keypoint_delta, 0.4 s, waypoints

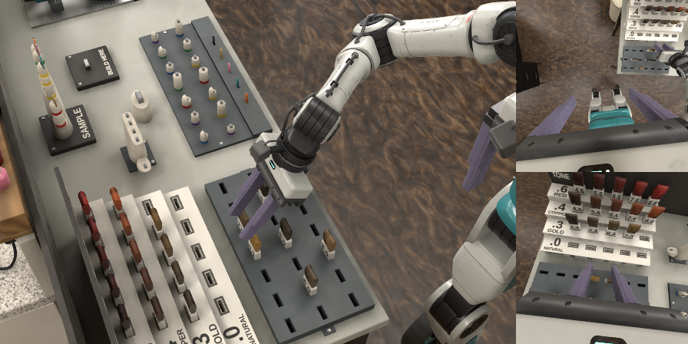R -17 1095 685, -46 86 -20, -40 0 92, 43. L 305 693 437, 0 100 0, -56 0 83, 128. Camera 1991, 1 81 59, 100 -1 0

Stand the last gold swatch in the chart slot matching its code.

R524509492502500499502501499 L500500500
